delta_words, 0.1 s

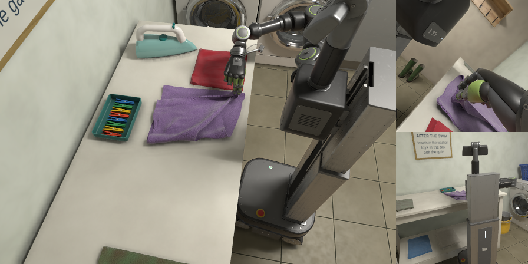R 131 884 770, -7 91 -40, -17 -41 -90, 1, tips 17 45 113, 25 67 113, 7 57 117, -12 48 55, -26 45 51. Camera 1560, -3 84 54, 100 3 0

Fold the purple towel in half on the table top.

R right 2 down 2 away 1 tipnear 1 close 1t504529485i500497499m497479489r500499500l500500500
